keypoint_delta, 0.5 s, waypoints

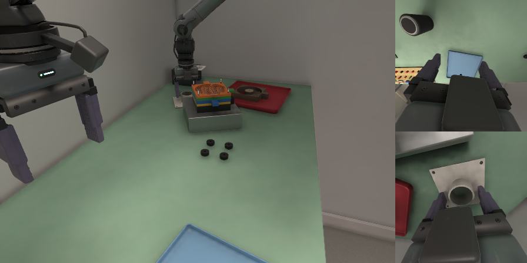R -55 413 1067, 0 100 0, -99 0 -16, 78. L -186 185 281, 0 100 0, 53 0 85, 94. Base. Camera 453, -1 50 87, 100 2 0

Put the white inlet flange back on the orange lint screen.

R500509500501500501501500501 L500500500 B500500500
